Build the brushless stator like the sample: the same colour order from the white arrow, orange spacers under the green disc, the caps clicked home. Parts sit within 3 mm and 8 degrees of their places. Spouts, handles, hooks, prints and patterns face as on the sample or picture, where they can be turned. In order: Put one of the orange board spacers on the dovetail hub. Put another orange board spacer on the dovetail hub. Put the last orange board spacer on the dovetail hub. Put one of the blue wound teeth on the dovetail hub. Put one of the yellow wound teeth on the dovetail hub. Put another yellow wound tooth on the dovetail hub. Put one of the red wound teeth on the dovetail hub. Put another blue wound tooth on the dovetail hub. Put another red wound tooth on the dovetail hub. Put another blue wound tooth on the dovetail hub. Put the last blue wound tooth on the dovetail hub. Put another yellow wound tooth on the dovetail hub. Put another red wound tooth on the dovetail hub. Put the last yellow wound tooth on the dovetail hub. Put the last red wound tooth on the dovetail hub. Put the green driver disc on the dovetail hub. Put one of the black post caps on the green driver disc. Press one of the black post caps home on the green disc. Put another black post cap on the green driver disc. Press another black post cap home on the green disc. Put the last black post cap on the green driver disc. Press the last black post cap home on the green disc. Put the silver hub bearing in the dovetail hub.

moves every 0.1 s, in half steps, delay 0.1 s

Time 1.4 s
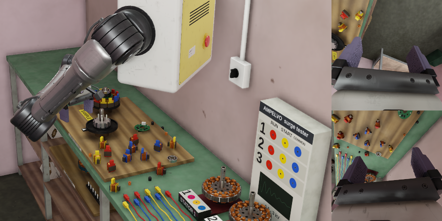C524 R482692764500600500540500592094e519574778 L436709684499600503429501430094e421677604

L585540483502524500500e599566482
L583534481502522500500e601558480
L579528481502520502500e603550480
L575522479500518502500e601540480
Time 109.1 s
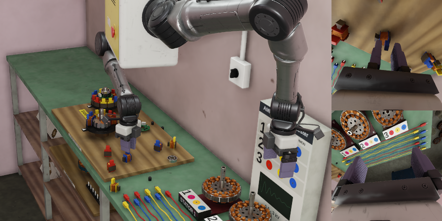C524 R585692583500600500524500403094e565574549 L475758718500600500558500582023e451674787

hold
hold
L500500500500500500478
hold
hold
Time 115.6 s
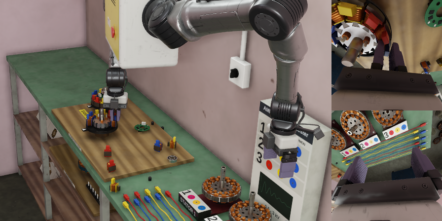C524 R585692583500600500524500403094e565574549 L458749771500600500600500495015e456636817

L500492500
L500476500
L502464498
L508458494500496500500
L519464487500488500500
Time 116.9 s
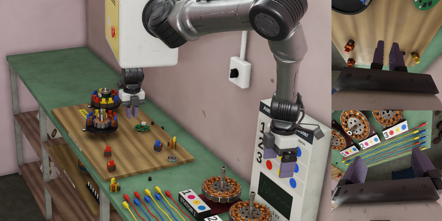C524 R585692583500600500524500403094e565574549 L479740756499600500591500541023e460643815

L556500462500464500500
L556500462500464500500
L556500462500464498500
L556510460500464498500
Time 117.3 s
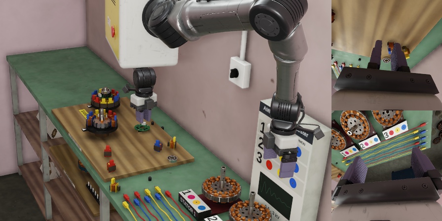C524 R585692583500600500524500403094e565574549 L491740748499600500577501564023e463652811

L552532462500466500500
L545550468500470500500
L531556479500480500500
L516548489500488500500
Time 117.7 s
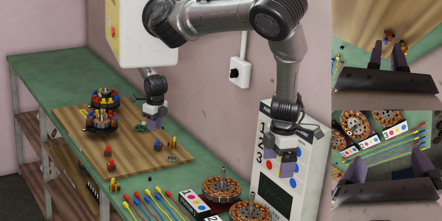C524 R585692583500600500524500403094e565574549 L501748740500600500560500580023e466664802

L506526496
hold
hold
hold
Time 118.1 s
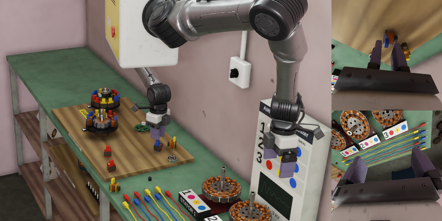C524 R585692583500600500524500403094e565574549 L502753739500600500557500582023e466666801

L500514500
L500526500
L500532498
L500530500
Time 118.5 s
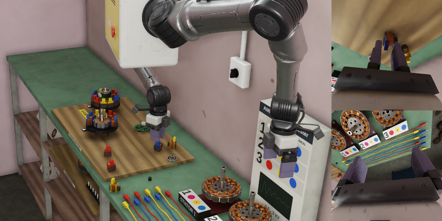C524 R585692583500600500524500403094e565574549 L502756739500600500557500582023e466668799

L500518500
hold
hold
L500500500500500500478
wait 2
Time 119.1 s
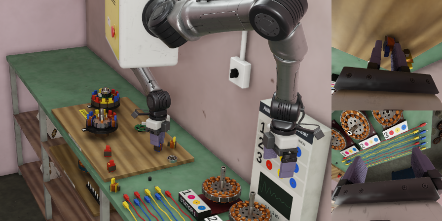C524 R585692583500600500524500403094e565574549 L502759739500600500557500582023e467669798

hold
hold
hold
L500498500
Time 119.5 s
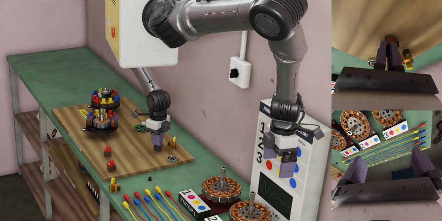C524 R585692583500600500524500403094e565574549 L502759739500600500557500582008e467669798

L500490500
L500476502
L496460504500496500500
L490446506500488500500
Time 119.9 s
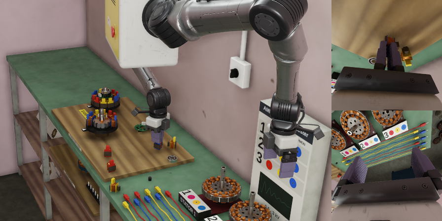C524 R585692583500600500524500403094e565574549 L502755739500600500556500583008e466667800

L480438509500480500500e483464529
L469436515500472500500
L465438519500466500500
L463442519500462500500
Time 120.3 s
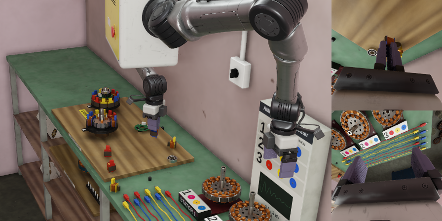C524 R585692583500600500524500403094e565574549 L496741742500600500539500592008e461658806

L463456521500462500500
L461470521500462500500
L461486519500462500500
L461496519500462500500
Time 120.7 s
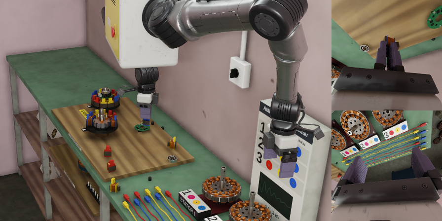C524 R585692583500600500524500403094e565574549 L488734747500600500511500599008e454649810

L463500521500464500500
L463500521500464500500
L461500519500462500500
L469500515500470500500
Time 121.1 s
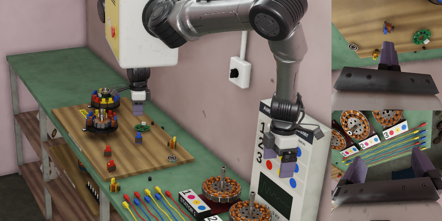C524 R585692583500600500524500403094e565574549 L480734751500600500483500599000e450643812

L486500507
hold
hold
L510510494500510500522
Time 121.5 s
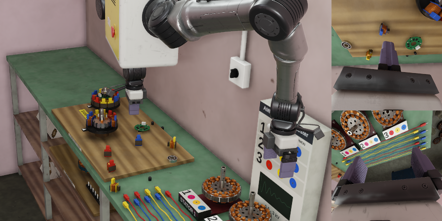C524 R585692583500600500524500403094e565574549 L478734752500600500477500597000e449641813

L518524491500518500500
L522542489500522500500
L522554489500522500500
L514558493
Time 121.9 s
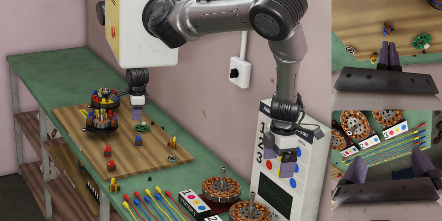C524 R585692583500600500524500403094e565574549 L483742750500600500492500600010e451649809

L504556498500504500500
L498546500
L500530500
L502514500
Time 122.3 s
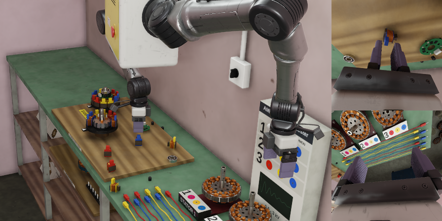C524 R585692583500600500524500403094e565574549 L483752749500600500494500600022e451655805

hold
hold
hold
L498514500
L498526500
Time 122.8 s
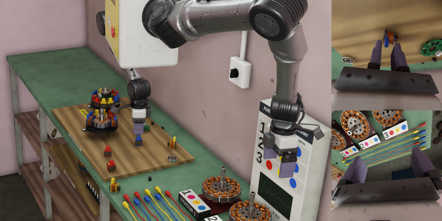C524 R585692583500600500524500403094e565574549 L483753749500600500494500600022e451656804

L500532498
L500530500
L500518500
L500506500
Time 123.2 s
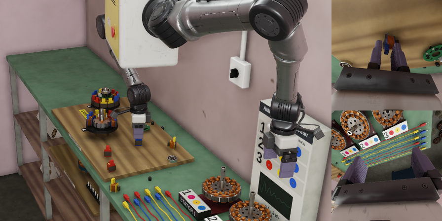C524 R585692583500600500524500403094e565574549 L483759749500600500494500600022e451659802

hold
L500500500500498500478
hold
hold
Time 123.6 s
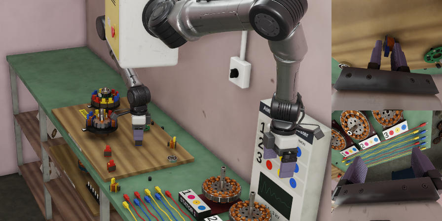C524 R585692583500600500524500403094e565574549 L483759749500600500493500600022e451659802

hold
hold
hold
L500498500
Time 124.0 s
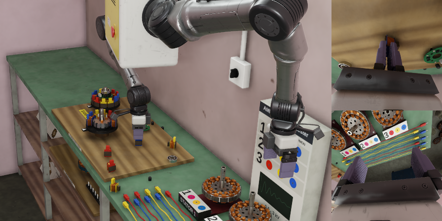C524 R585692583500600500524500403094e565574549 L483759749500600500493500600008e451659802

L500488500
L498476502
L496460504502496500500
L490446506502492500500
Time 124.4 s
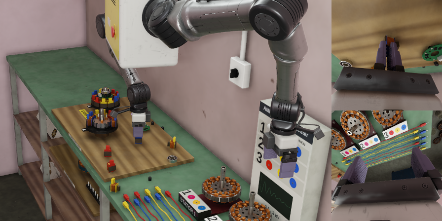C524 R585692583500600500524500403094e565574549 L483754750500600500492500600008e450656804

L482438509500482500500
L473438513500474500500
L469438517500470500500e493442530
L467442517500468500500
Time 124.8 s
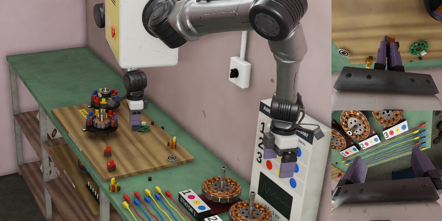C524 R585692583500600500524500403094e565574549 L477741752500600500475500597008e448645810

L467456519500466500500
L465470517500466500500
L465484517500466500500
L465494517500466500500
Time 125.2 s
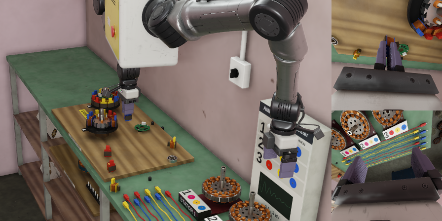C524 R585692583500600500524500403094e565574549 L470734756500600500451500587008e446635814

L465500519500466500500
L465500519500466500500
L465500517500468500500
L465500517500468500500
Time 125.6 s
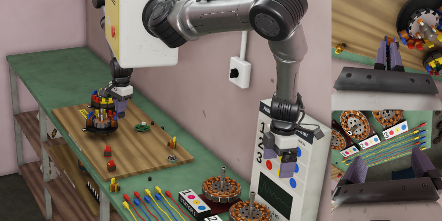C524 R585692583500600500524500403094e565574549 L463734760500600500431500572008e445630815

L467500517500468500500
L471502515500470500500
L480512511500478500500
L486522507500488500500
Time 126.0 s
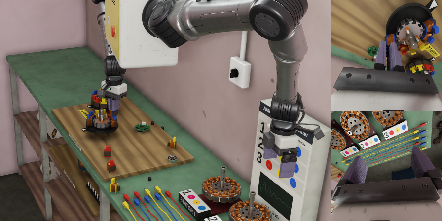C524 R585692583500600500524500403094e565574549 L457735763500600500417500556008e444628816

L494526502500494500500
L498524500
L502514500
L500504500
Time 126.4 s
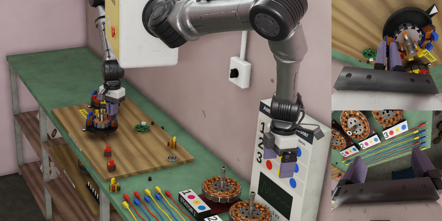C524 R585692583500600500524500403094e565574549 L456740763500600500416500554008e442631814

hold
L500500500
hold
L502502500
L500504500
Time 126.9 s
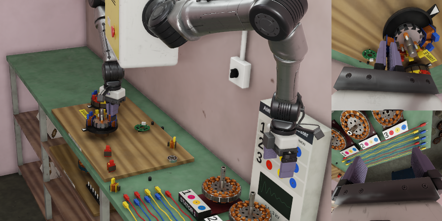C524 R585692583500600500524500403094e565574549 L456740763500600500416500554008e442631813

L500506500498500498500
L500508500
L500510500500500500500
L500510500
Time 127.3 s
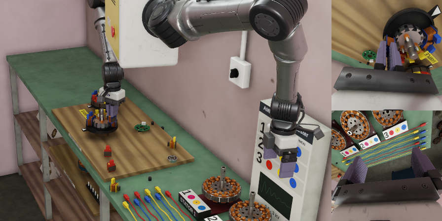C524 R585692583500600500524500403094e565574549 L456742763500600499416501554008e441632813

L500510500
L500510500
L500510500
L500510500
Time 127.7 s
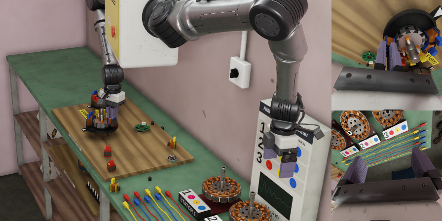C524 R585692583500600500524500403094e565574549 L456744763500600499416501554008e440634812

L500510500
L500510500
L500510500
L500512500
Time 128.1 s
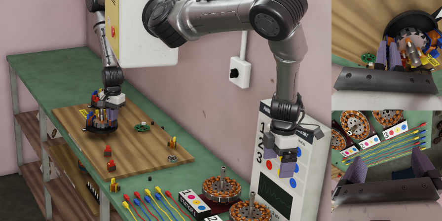C524 R585692583500600500524500403094e565574549 L456746763500600500416500554008e440635811

L500512500
L500514500
L500514500
L500516500
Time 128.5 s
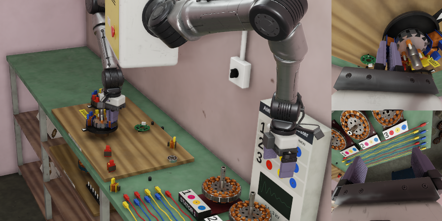C524 R585692583500600500524500403094e565574549 L456748763500600500416500554008e439637810

L500516500
L500516500
hold
hold
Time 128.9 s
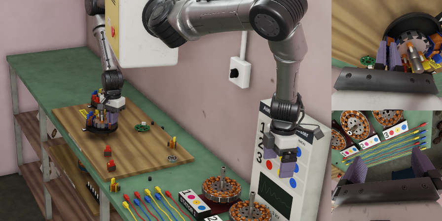C524 R585692583500600500524500403094e565574549 L456749763500600500416500554008e439638809

L500506500
L500502500
L500500500
hold
hold
L500502500500500500510
L500502500500500500507
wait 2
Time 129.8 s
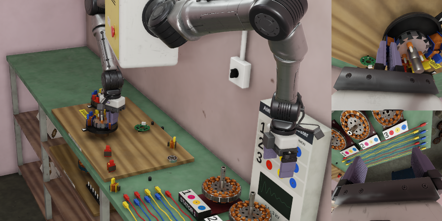C524 R585692583500600500524500403094e565574549 L456749763500600499416501554009e439638809

hold
hold
L500492500
L500480500
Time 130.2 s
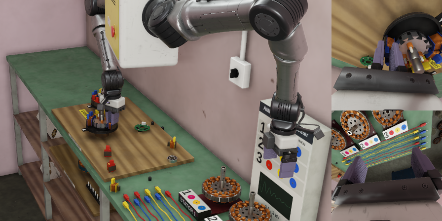C524 R585692583500600500524500403094e565574549 L456749763500600499416501554015e439637810

L500472500
L502470500
L508476498
L516488497500496500500e512496508
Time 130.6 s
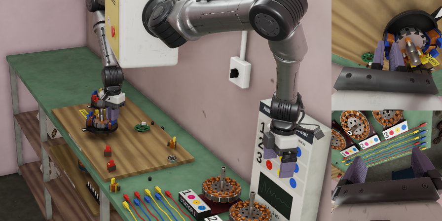C524 R585692583500600500524500403094e565574549 L456743763500600500416501554015e440633812

L536498489500492500500
L563500484500490500500
L579500477500486500508
L589500475500484500500
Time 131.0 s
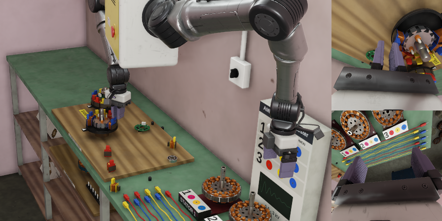C524 R585692583500600500524500403094e565574549 L466742761500600500413501549015e443638811

L593500476500484500500
L595500476500484500500
L593502476500484500500
L593500474500484500500e529560475
